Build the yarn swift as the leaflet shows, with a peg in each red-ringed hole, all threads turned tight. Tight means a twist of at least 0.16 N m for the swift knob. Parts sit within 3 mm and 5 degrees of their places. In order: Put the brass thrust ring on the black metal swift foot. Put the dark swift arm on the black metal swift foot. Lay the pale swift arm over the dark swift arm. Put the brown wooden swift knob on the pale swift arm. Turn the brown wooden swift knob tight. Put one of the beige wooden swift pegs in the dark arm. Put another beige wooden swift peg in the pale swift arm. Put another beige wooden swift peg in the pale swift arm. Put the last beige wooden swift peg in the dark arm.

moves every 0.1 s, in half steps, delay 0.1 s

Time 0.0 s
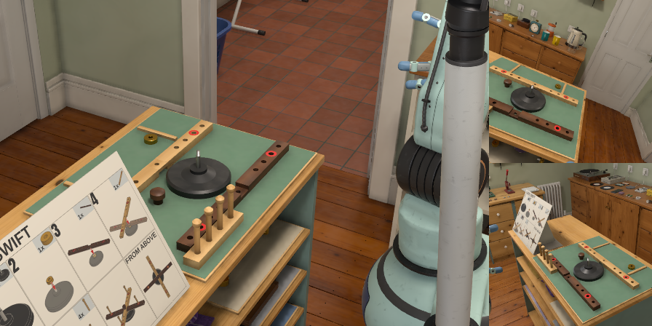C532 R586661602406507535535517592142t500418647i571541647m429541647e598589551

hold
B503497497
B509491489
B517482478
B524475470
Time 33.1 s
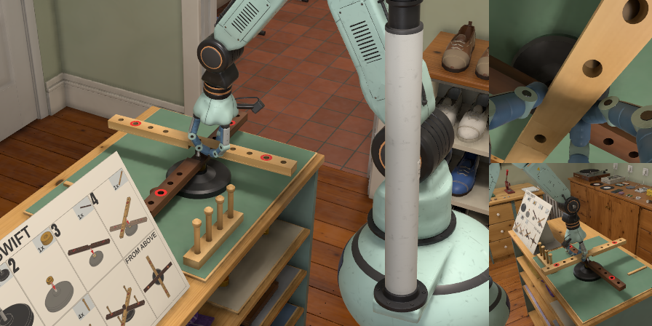C532 R488724616494599511457508410025t500470647i507514641m494514641e540598575

R499510502502500501500
R497520505
R496520503
R497514501
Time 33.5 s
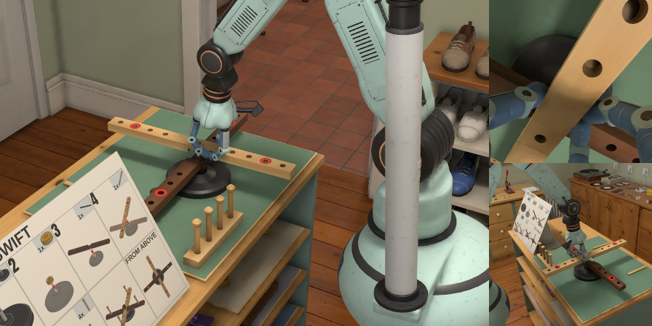C532 R487727617494599512457508410025t500470647i507514641m494514641e539599576

R500514500501500503500
R502516501
R503518499
R500520500
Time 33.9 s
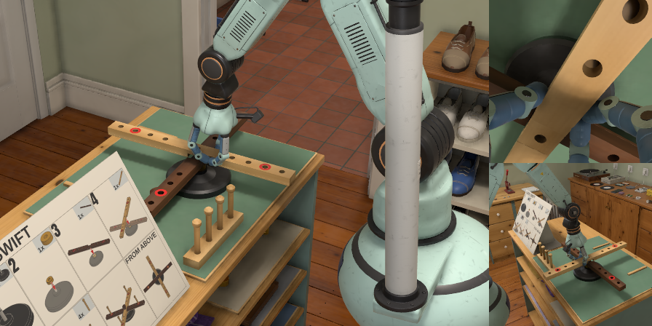C532 R487731617493599512457508410025t500470647i507514641m494514641e537600578

R500520500
R500518500
hold
R500504500i491485492
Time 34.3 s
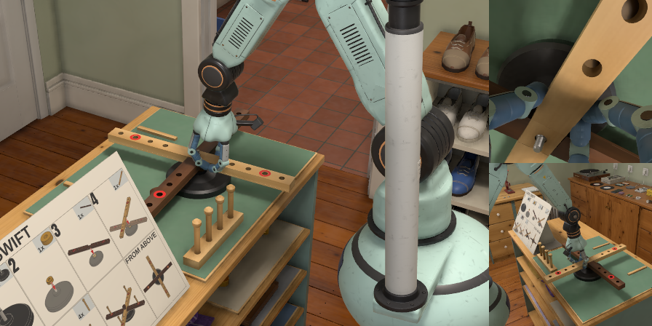C532 R487735617493599512457508410025t500470647i507514641m494514641e534602579

hold
hold
hold
R500498500
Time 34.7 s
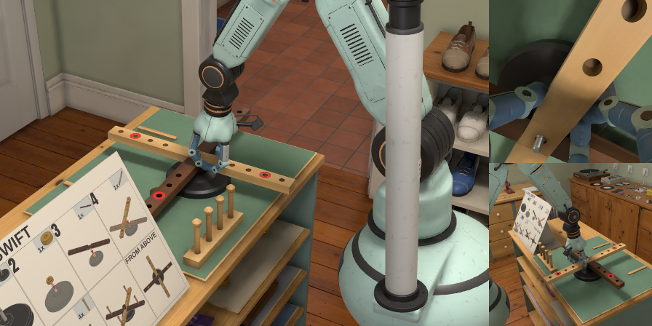C532 R487735617493599512457508410025t500470647i507514641m494514641e534602579

R502496501
R502496501501498498500
hold
R499500502500496500500
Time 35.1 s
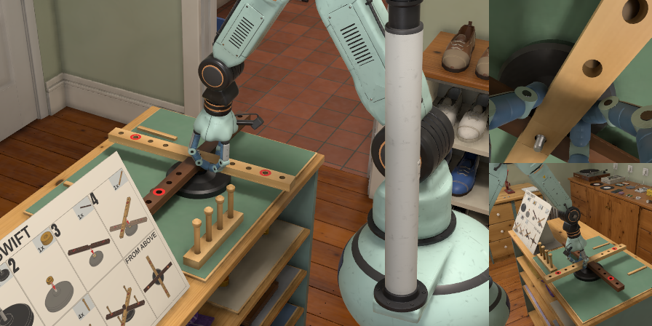C532 R487734617493599512458508410025t500470647i507514641m494514641e535602579

R501500503500494500500
R503498504500492500500
R503498504500490500500
R503500504500488500500
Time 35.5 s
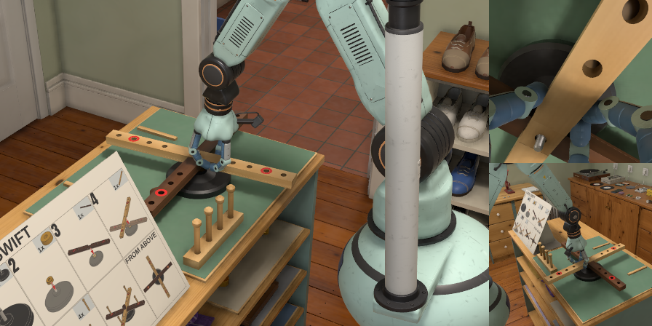C532 R488734617493599511464508407025t500470647i507514641m494514641e535602580

R503500504502486501500
R503498504502486501500
R504498505500486500500
R504500506500486500500
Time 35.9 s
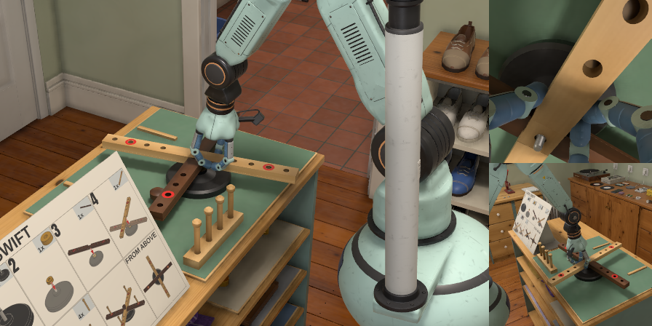C532 R488734618491599511474508404025t500470647i507514641m494514641e535602580

R502500505500486500500
R500498504500488500500
R501500503502492501500
R501500503502492501500
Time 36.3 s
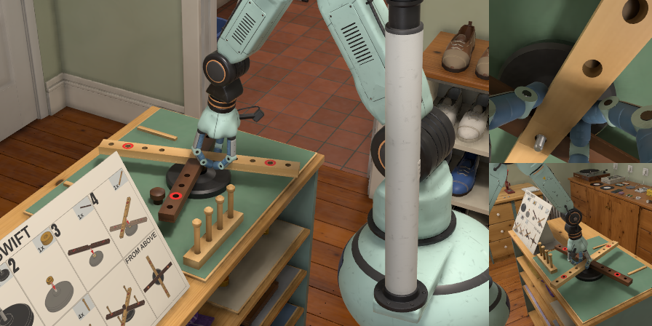C532 R488734619491599510482508402025t500470647i507514641m494514641e536602581

R501498503500494500500
R501500503500496500500
R502500501
R500498500500502500500
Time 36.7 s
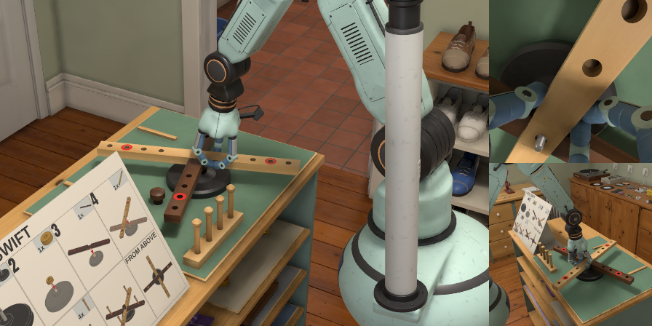C532 R489734619490599510486508401025t500470647i507514641m494514641e536602581

R501498498500504500500
hold
R500500500
hold
hold
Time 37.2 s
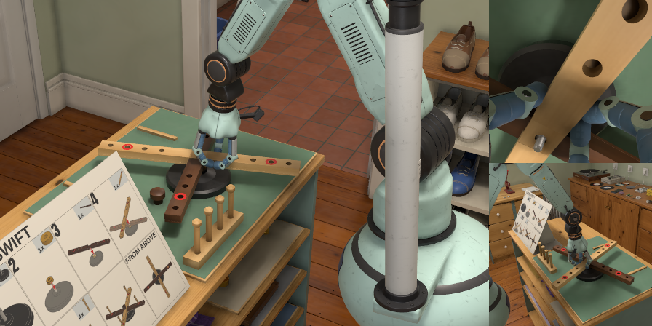C532 R489734619490599510485508402025t500470647i507514641m494514641e536602581

Rt500520492i493489494m507488493
Rt500507498i498496498m502496498
Rt500499500i501500500m499501500
Rt500497500i503501500m497501500
Rt500495500i504502501m495502501
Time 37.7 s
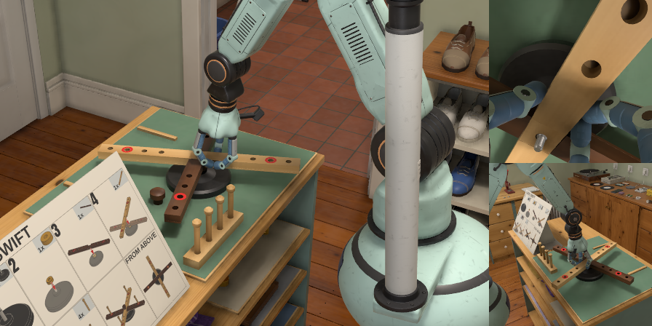C532 R489734619490599510485508402028t500467647i508515641m493515641e536602581

Rt500487499i521508504m477509504
Rt500490499i524506504m470509504
Rt500497499i519503503m467509504
Rt500503500i513499502m469507503
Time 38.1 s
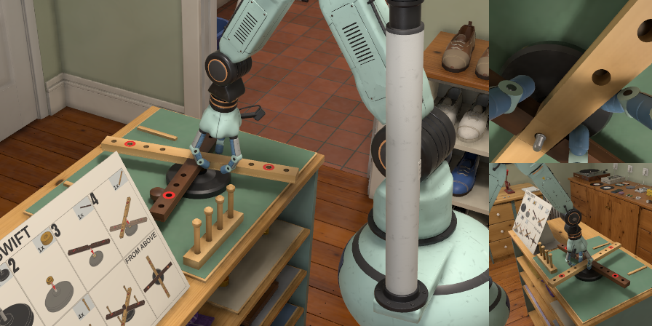C532 R489734619490599510485508402055t500457647i526524645m481520643e536602581

Rt500503500i510497502m469506503
Ri509495501m469505502
R495502504i508493501m468504502
R498502504i507491500m468506502
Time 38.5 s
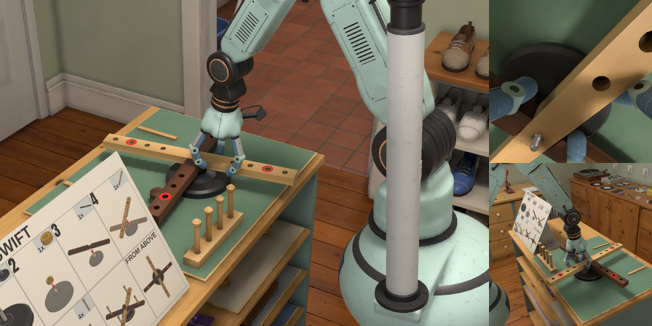C532 R490734618490599509485508401063t500460646i535526647m473522644e537601580

R504502505i504492500m468505502
R512502504i504491500m468505502
R518500500i504490500m469503501
R521494499i504489500
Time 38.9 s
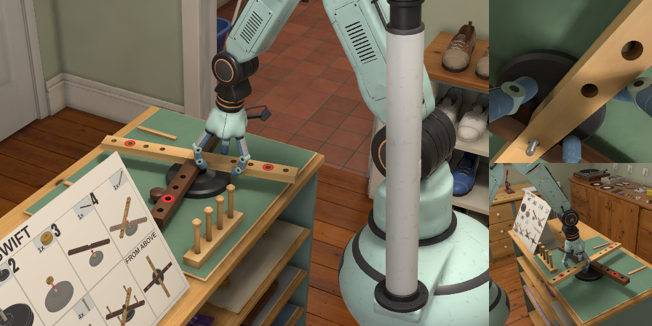C532 R494733618490599509485508401070t500460646i537522647m460522647e539600580

R518476500i502491500m478503499
R506456496500504500500t500505500i496495500m494501500
R476456486496514498500i488497499m507500499
R447470473493526496500t500505500i492502499m510502499
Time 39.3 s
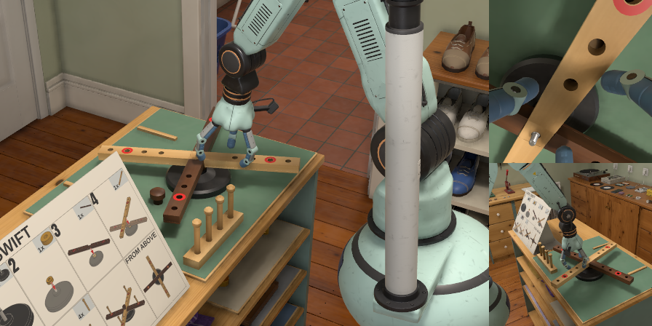C532 R494726616491599509480507402070t500464646i534515647m450523647e543596576

R425486466490532497500t500505500i493501500m511499499
R417496464490534497500t500505500i496500500m511496500
R414500463491536495500m511495500
R414504463491538495500m511494500
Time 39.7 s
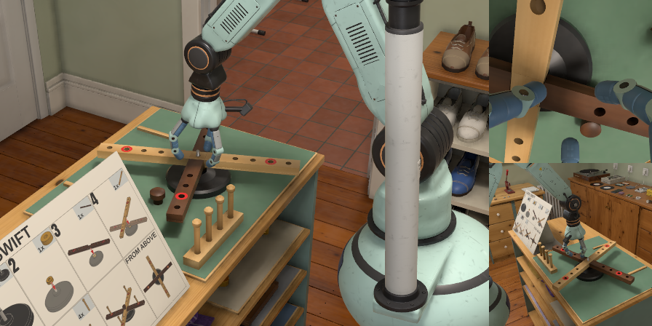C532 R477724609496600505456503410053t500469646i527516647m465520647e534601575

R417510464492536498500t500502499i497498499m502499499
R427514467492532498500t500507498i490494497m507496498
R443514475495526497500t500501500i499499500m502499500
R463512485496516498500t500504499i495497498m508495498
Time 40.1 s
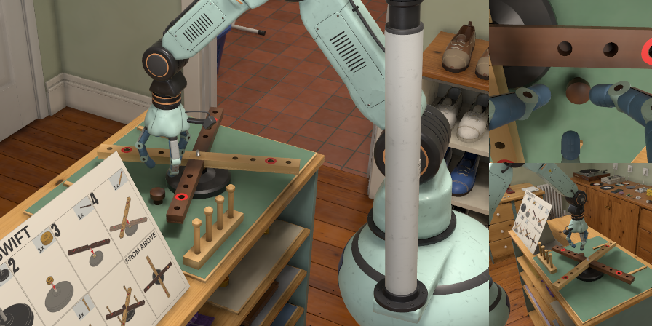C532 R462727602500600501437501423041t500474645i522512645m471517646e525606575

R481508493497508501500t500496502i505503502m502499501
R495502497t500496501
hold
hold
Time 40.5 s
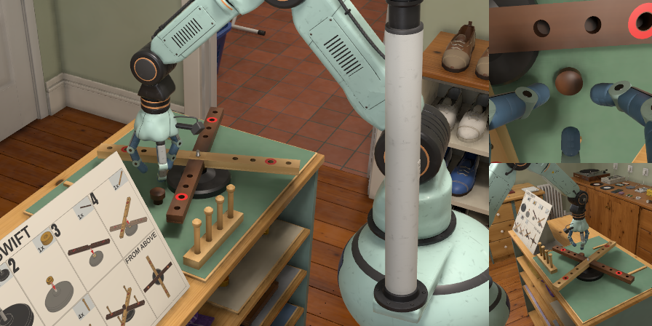C532 R459728601500600500432500426043t500470647i525514647m474515646e521610575

R496524503
R493546505
R493556505
R496554503
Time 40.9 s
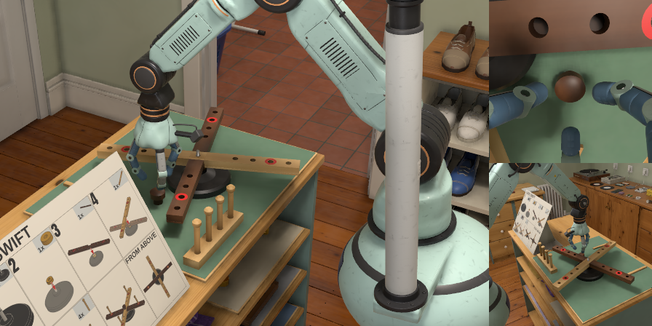C532 R458735601500600500433500426045t500469647i526515647m473516647e519612576

R500544500
R502532501
R500518500
hold
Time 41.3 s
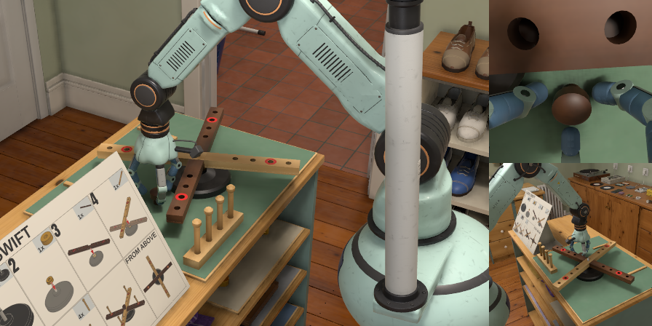C532 R458744601500600500433500426045t500469647i526515647m473516647e514617578

hold
Rt500506500i494497500m505497500
Rt500512500i490494500m510494500
Rt500509500i493496500m508495500
Rt500505498i492495496m508495497
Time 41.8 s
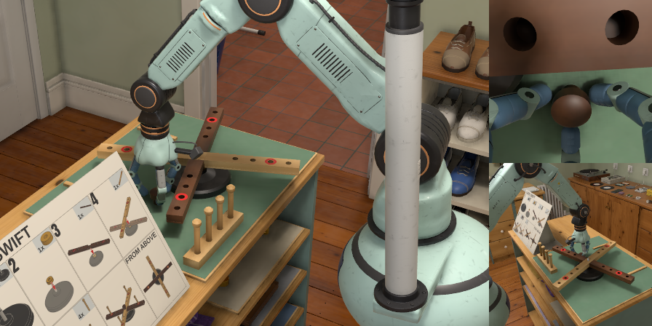C532 R458744601500600500433500426031t500477647i520512647m479512647e514618578

Rt500510495i484490491m514492492
Rt500514492i480488488m518489489
Rt500515493m518490490
Rt500515493i480488489m518490490
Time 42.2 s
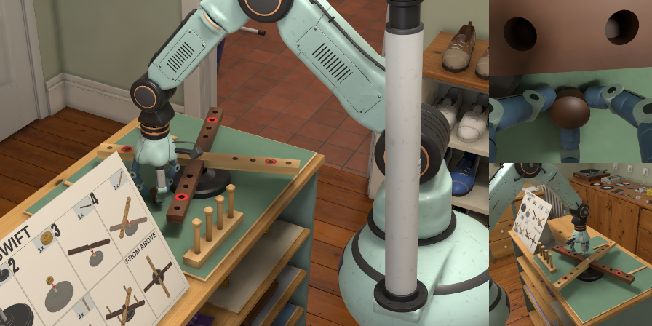C532 R458744601500600500433500426028t500478646i519511646m481510646e514618578

Rt500516493m519490490
Ri479488488m519490489
Rt500517492i479487487m520489489
R502496501i478487487
R502478501i478486486m521489488
R502456501501494498500t500518491i477486486
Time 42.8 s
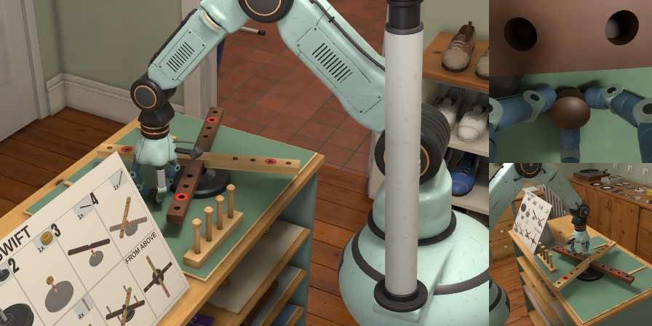C532 R458743601500600500433500426028t500478646i519511646m481510646e515616578

R510440507501468498500m522488487
R519432516500438500500
R532436530502422501500t500520490i475484484m524487486
R541446539502416501500m524487485
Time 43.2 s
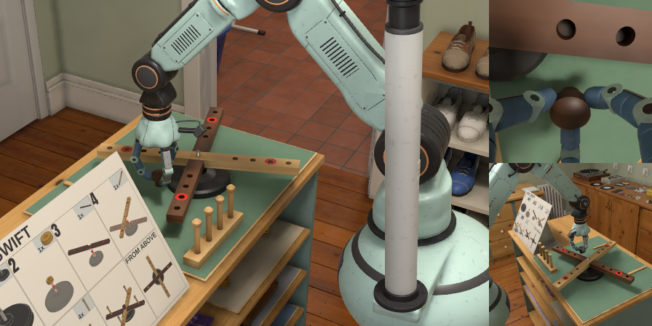C532 R460729604500600500459500409027t500478646i519511646m481511645e523609577

R547454544501414498500
R551462546501416498500
R552472549503420499500
R548482547503426499500
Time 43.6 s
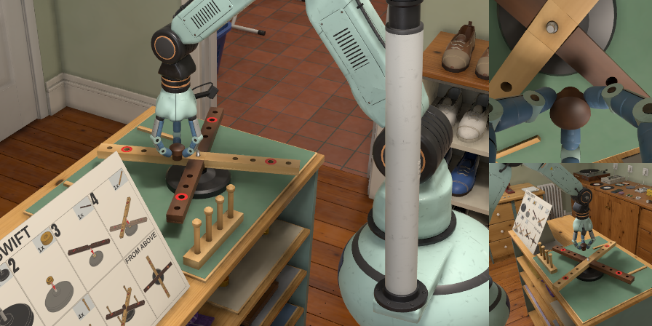C532 R470721612500600500514500401027t500478646i519510646m482511645e530604578

R538492535501442498500
R524498523501462498500
R512500513500482500500
R503500504500494500500
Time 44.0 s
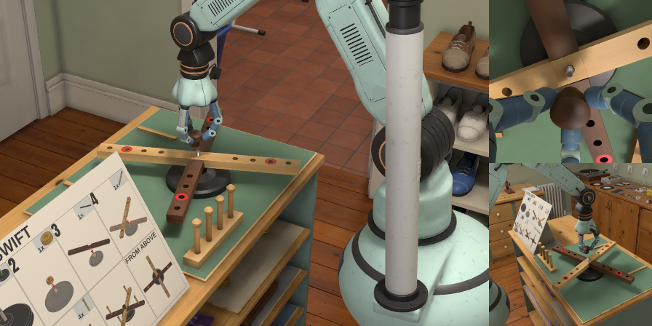C532 R478718620500600500555500416027t500478646i519510646m482511645e535602580

hold
R501500498
R502502501
R503512508
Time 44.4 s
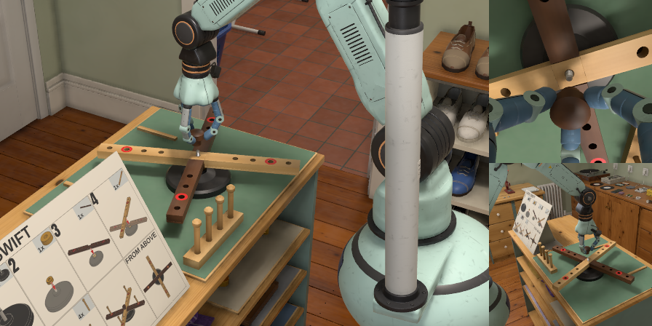C532 R479718621500600500557500418027t500478646i519510646m482511645e535602580

R503520513
R501520512
R501518507m523486486
R501514503
